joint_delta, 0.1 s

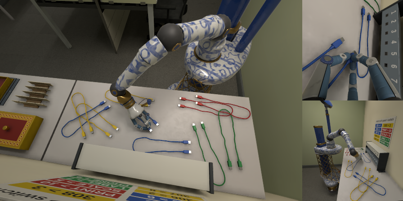R joints 18 64 -14 71 63 77 -78, 618 -61 838, 17 74 -65, 91 14 39, 7, tips 0 -15 145, 4 2 145, -13 9 146. Torso joints 525. Base. Camera 742 92 1566, -32 -28 -90, -56 83 -5

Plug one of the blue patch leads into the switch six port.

R500491500502497504505493t500504498i498499499m506495497
